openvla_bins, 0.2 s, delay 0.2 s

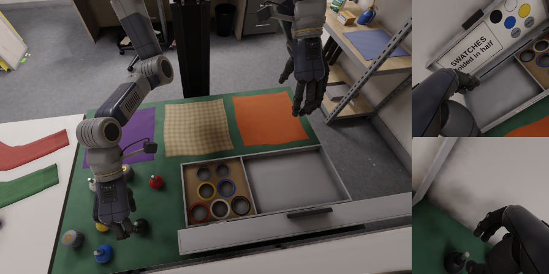R -190 210 509, 4 67 74, 15 73 -66, 38, tips 15 20 124, 24 73 125, 6 73 125, -10 40 66, -21 39 59. L 222 -111 523, 1 53 85, -14 -84 53, 96, tips 15 12 123, 21 -106 124, 4 -106 125, -13 -107 122, -28 -104 102. Base. Camera 638, -1 -54 -84

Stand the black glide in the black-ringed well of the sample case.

128 128 128 128 128 128 100 128 128 128 128 128 128 128 128 128 128 128 128 128 128 128 128 128 128 128 128 128 255 128 128 128 128 128 128 128 128 128 128 128 128 128 128 128 128 128 128
